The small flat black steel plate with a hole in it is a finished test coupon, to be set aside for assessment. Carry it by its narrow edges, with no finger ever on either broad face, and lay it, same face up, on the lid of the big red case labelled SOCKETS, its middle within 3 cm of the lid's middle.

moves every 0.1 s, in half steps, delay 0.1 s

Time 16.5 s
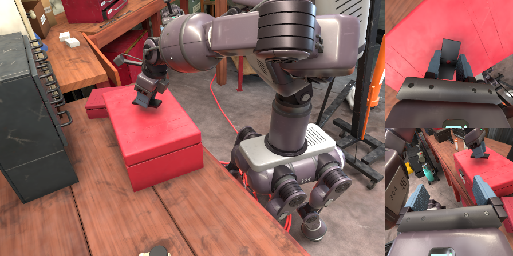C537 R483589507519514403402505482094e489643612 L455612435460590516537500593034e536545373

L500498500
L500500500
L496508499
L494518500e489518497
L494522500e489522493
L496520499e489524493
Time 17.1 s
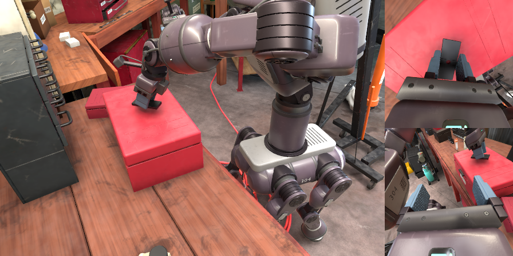C537 R483589507519514403402505482094e489643612 L454615435461590516537500593034e534548373

L498516501e494518494
L500510500e496514495
hold
L502502499
hold
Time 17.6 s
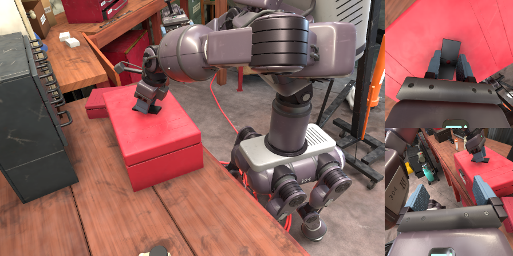C537 R483589507519515403402505482094e489643612 L454618435460590516537500593034e533551372

hold
L500500500
L498500501500500500530
hold
hold
hold
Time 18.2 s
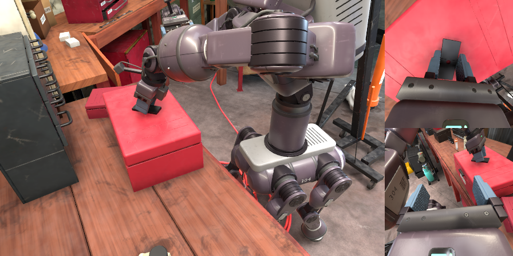C537 R483589507519514403402505482094e489643612 L454618435460590516537500593034e533551372

hold
hold
hold
hold
L500498500
L502492499
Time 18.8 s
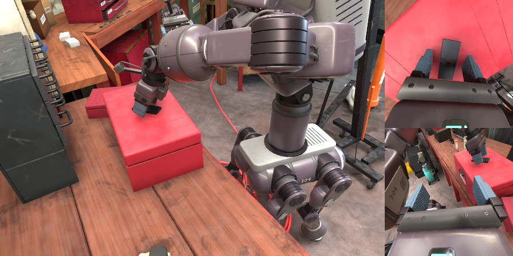C537 R483589507519514403402505482094e489643612 L454618435461590516537500593064e533551372

L502480499500500500508
L502462499
L506446498500500500519
L515428493
L524418489500500500516
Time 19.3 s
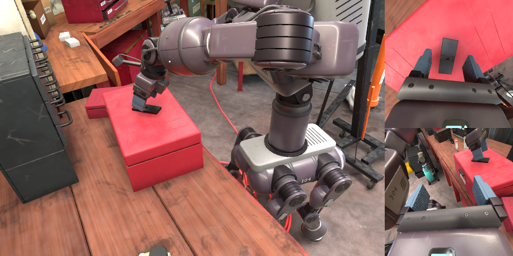C537 R483589507519514403402505482094e489643612 L455609434461591516537500593082e537547371

L530422489
L530436489500500500503
L524456490
L517472493
L510488497
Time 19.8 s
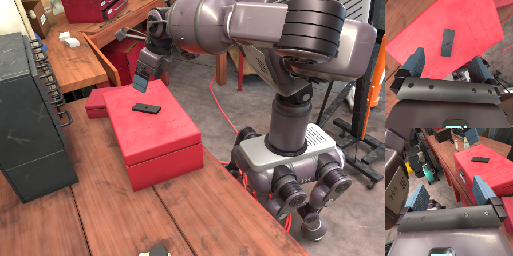C537 R483589507519514403402505482094e489643612 L462593432460590516537500593094e546544368

L504494499
hold
hold
hold
hold
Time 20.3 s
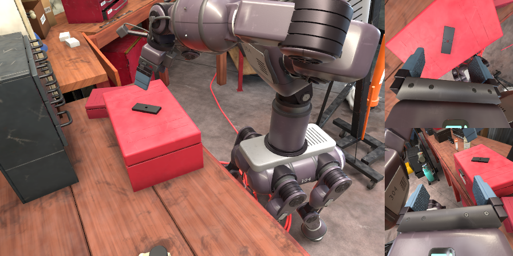C537 R483589507519514403402505482094e489643612 L463591431460590516537500593094e546544367

hold
hold
hold
hold
hold
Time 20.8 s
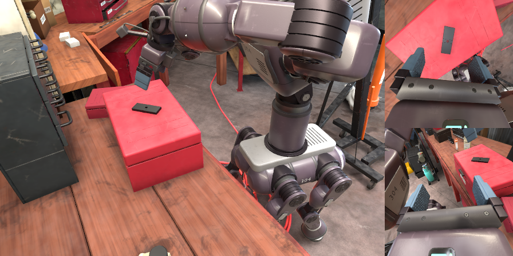C537 R483589507519514403402505482094e489643612 L463592431460590516537500593094e546544368

done
